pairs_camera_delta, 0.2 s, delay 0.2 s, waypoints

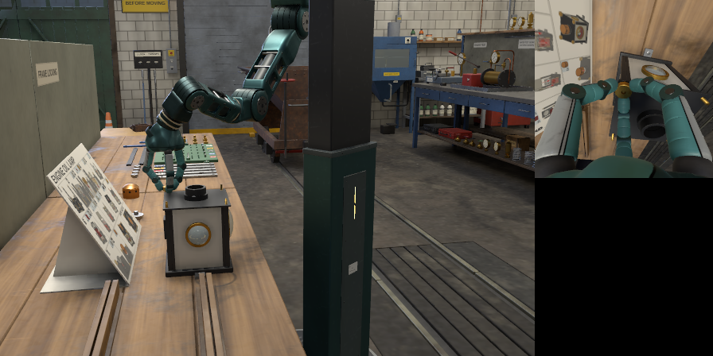R -253 19 1354, 2 97 23, 98 2 -17, 20, tips 0 -18 152, 15 9 152, -16 9 152. Base. Camera 517, -1 -97 -23

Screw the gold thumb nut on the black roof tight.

position x=+0 y=-1 z=+0 rotation rx=+0.9 ry=+41.1 rz=+9.7 grip=-15 thumb thumb_x=+0 thumb_y=+13 thumb_z=-6 index index_x=-14 index_y=-8 index_z=-8 middle middle_x=+14 middle_y=-9 middle_z=-9 | base forward=+0 left=+0 turn_left=+0.1
